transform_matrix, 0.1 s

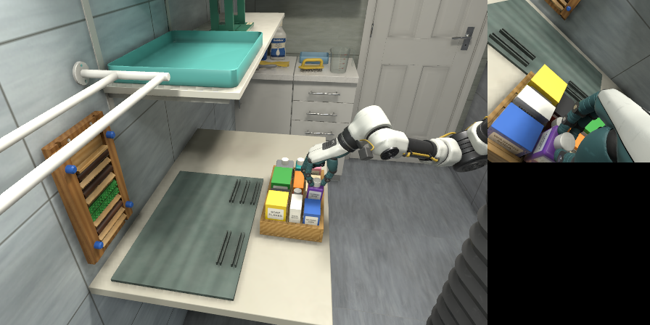R 413 -373 144, 4 -9 -100, 97 -25 6, 16, tips 15 31 124, 24 61 125, 6 62 126, -10 42 56, -22 41 51. Base. Camera 660 377 696, -4 -84 -54, -100 6 -2
matrix: 0.253 0.967 0.042 0.413 0.965 -0.249 -0.087 -0.373 -0.074 0.063 -0.995 0.144; gripper: 0.016; thumb: 0.015 0.031 0.124; index: 0.024 0.061 0.125; middle: 0.006 0.062 0.126; ring: -0.010 0.042 0.056; little: -0.022 0.041 0.051
base: 0.000 0.000 0.000

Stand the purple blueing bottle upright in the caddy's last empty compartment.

matrix: 0.253 0.967 0.042 0.414 0.965 -0.249 -0.087 -0.373 -0.074 0.062 -0.995 0.143; gripper: 0.001; thumb: 0.015 0.047 0.119; index: 0.023 0.053 0.122; middle: 0.005 0.053 0.122; ring: -0.010 0.043 0.055; little: -0.021 0.041 0.051
